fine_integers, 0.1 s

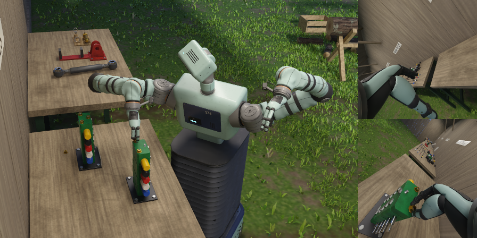R 515 -130 235, 1 -1 -100, 85 52 0, 0, tips 6 32 104, 20 47 106, 6 38 58. L 421 363 400, 33 0 -94, -94 0 -33, 81, tips 13 11 103, 20 -88 105, 5 -90 105. Base. Camera 1702 627 1157, -78 -37 -51, -45 89 4
51515,-12958,23535,15297,27313,-13,0,563,3206,10445,1957,4738,10579,568,3820,5804,42083,36256,39969,-20352,20399,-3406,8060,1282,1071,10319,1991,-8774,10479,513,-8969,10540,0,0,0

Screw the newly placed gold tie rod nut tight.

51524,-12959,23482,15304,27311,-30,10,1462,4106,10145,1657,3838,10179,568,3814,5719,42099,36259,39959,-20351,20402,-3391,8060,1313,1079,10322,2038,-8937,10390,508,-8988,10537,2,-11,4
